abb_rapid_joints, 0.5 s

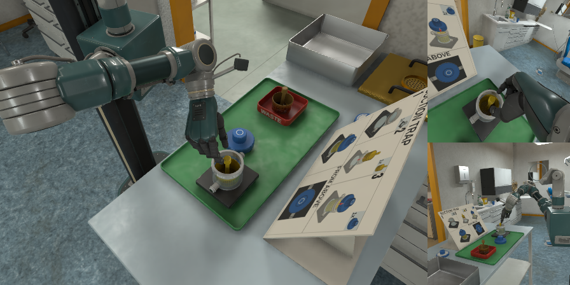R joints 141 43 -123 129 -92 99 -23, 453 -187 131, 34 7 -94, 22 -98 1, 19, tips 15 23 124, 15 71 125, 6 43 74, -10 40 66, -21 39 60. Torso joints 551. Camera 630 -552 662, -30 56 -77, 90 44 -4
MoveAbsJ [141.3,43.1,-122.8,129.4,-92.2,99.0,-22.6], vmax, fine, tool0;
g_MoveTo 19.5;
Set_thumb [14.9,22.8,124.3];
Set_index [15.1,71.1,125.4];
Set_middle [6.2,43.4,73.6];
Set_ring [-9.9,40.3,66.0];
Set_little [-21.0,39.0,59.7];
Set_torso [550.8];

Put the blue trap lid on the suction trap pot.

MoveAbsJ [142.3,38.1,-117.4,128.8,-89.1,95.6,-38.5], vmax, fine, tool0;
g_MoveTo 36.0;
Set_thumb [14.9,11.8,124.3];
Set_index [15.1,82.1,125.4];
Set_middle [6.2,43.4,74.3];
Set_ring [-9.9,40.3,65.7];
Set_little [-20.6,39.1,59.8];
